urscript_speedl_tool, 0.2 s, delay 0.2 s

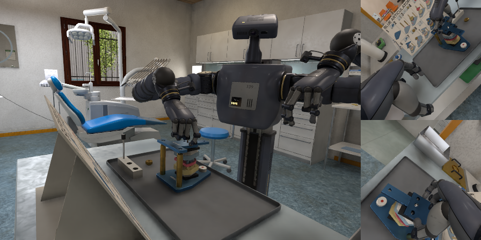R 19 207 648, 0 100 0, 57 0 -82, 31, tips 15 15 109, 16 79 110, 6 45 63, -10 43 56, -22 42 51. L 320 103 567, 0 100 0, 93 0 36, 68, tips 15 -5 125, 24 -88 125, 6 -88 126, -10 -40 66, -22 -39 59. Camera 330, 1 20 98, 100 -3 0

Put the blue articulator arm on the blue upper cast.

speedl(in_tool([-0.002, 0.000, -0.010, 0.00, 0.00, -0.02]), a=5) # right
rq_move(211) # right
set_thumb([0.000, 0.000, 0.000]) # right
set_index([0.000, 0.000, 0.000]) # right
set_middle([0.000, 0.000, 0.000]) # right
set_ring([0.000, 0.000, 0.000]) # right
set_little([0.000, 0.000, 0.000]) # right
speedl(in_tool([0.000, 0.000, 0.000, 0.00, 0.00, 0.00]), a=5) # left
rq_move(74) # left
set_thumb([0.000, 0.000, 0.000]) # left
set_index([0.000, 0.000, 0.000]) # left
set_middle([0.000, 0.000, 0.000]) # left
set_ring([0.000, 0.000, 0.000]) # left
set_little([0.000, 0.000, 0.000]) # left
